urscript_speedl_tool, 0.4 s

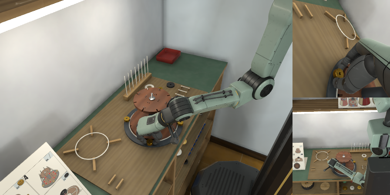R -24 739 603, 3 98 20, -98 -1 17, 13, tips 20 33 148, 21 76 150, 8 53 77, -14 51 68. Base. Camera 779, -3 63 77, 100 5 0

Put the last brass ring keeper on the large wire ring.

speedl(in_tool([0.000, 0.000, 0.000, 0.00, 0.00, 0.00]), a=5)
rq_move(225)
set_thumb([0.000, -0.014, 0.002])
set_index([0.002, 0.011, 0.002])
set_middle([-0.001, 0.004, -0.003])
set_ring([0.000, 0.003, -0.004])
set_base([0.000, 0.000, 0.000])
